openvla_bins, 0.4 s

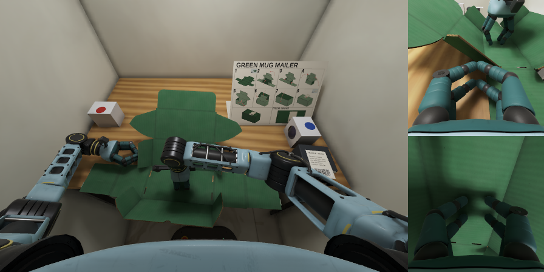R -83 173 601, 0 58 81, -5 -81 58, 28, tips 19 -22 131, 19 22 131, -19 24 131, -19 -24 131. L -285 83 634, 95 23 22, -6 81 -58, 0, tips 19 8 128, 19 -5 126, -19 -6 127, -19 6 127. Base. Head 0 54. Camera 1387, 0 -58 -81

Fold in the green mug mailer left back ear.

128 128 128 128 128 128 73 128 127 128 128 128 128 128 128 128 128 129 128 134 129 135 127 139 123 0 128 115 121 128 147 115 128 145 115 128 111 115 128 128 128 128 128
